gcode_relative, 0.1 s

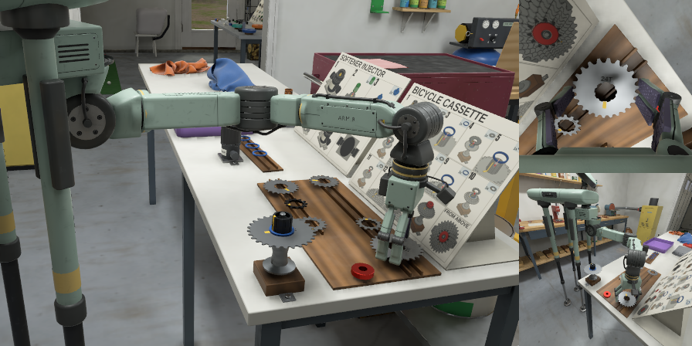R 599 -499 830, 0 1 -100, -97 -26 0, 99. Base. Camera -237 -908 1322, 68 63 -37, 70 -72 5

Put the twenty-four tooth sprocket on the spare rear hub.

G91 G1 X-6.4 Y2.5 Z16.5 A0.4 B-0.1 C2.5 S89.1
